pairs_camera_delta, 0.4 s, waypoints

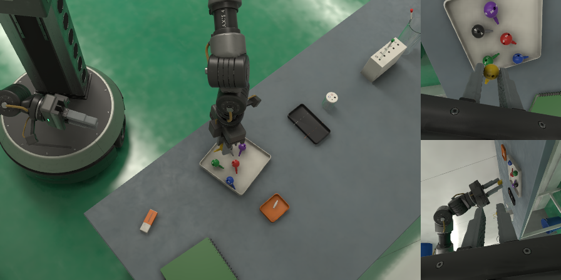R -302 -43 1208, 96 28 5, -14 33 93, 18. L 35 16 1263, -8 58 81, 42 76 -50, 22. Camera 1246, 7 -41 -91

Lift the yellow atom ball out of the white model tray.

R: position x=+6 y=+0 z=+1 rotation rx=+7.3 ry=+2.0 rz=+0.8 | L: position x=-146 y=-20 z=-35 rotation rx=+4.2 ry=-3.1 rz=+24.0 grip=-22
